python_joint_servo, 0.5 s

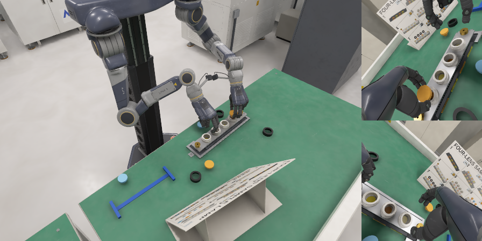R joints 8 22 -61 106 -11 -94 52, 421 5 133, 0 0 -100, 100 0 0, 59, tips 15 10 124, 24 83 125, 6 84 125, -10 40 66, -21 39 59. L joints 90 39 -106 109 41 -58 -7, 420 199 80, 0 0 -100, -86 50 0, 34, tips 16 -22 124, 24 -71 125, 6 -71 125, -10 -42 56, -22 -42 51. Torso joints 658. Base. Camera 891 -544 906, -53 45 -72, 67 75 -3
right.servo_j([0.146, 0.379, -1.058, 1.846, -0.184, -1.637, 0.901])
right.gripper.move(0.059)
right.move_thumb(0.015, 0.010, 0.124)
right.move_index(0.024, 0.083, 0.125)
right.move_middle(0.006, 0.084, 0.125)
right.move_ring(-0.010, 0.040, 0.066)
right.move_little(-0.021, 0.039, 0.059)
left.servo_j([1.567, 0.675, -1.857, 1.896, 0.718, -1.010, -0.119])
left.gripper.move(0.034)
left.move_thumb(0.016, -0.022, 0.124)
left.move_index(0.024, -0.071, 0.125)
left.move_middle(0.006, -0.071, 0.125)
left.move_ring(-0.010, -0.042, 0.056)
left.move_little(-0.022, -0.042, 0.051)
torso.move(0.658)
base.move(0.000, 0.000, 0.000)

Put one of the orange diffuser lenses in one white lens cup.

right.move_thumb(0.016, 0.010, 0.124)
right.move_index(0.024, 0.084, 0.125)
right.move_ring(-0.010, 0.041, 0.065)
left.servo_j([1.588, 0.658, -1.902, 1.853, 0.701, -0.957, -0.140])
left.gripper.move(0.019)
left.move_thumb(0.016, -0.040, 0.120)
left.move_index(0.023, -0.062, 0.124)
left.move_middle(0.006, -0.063, 0.122)
left.move_little(-0.021, -0.041, 0.052)
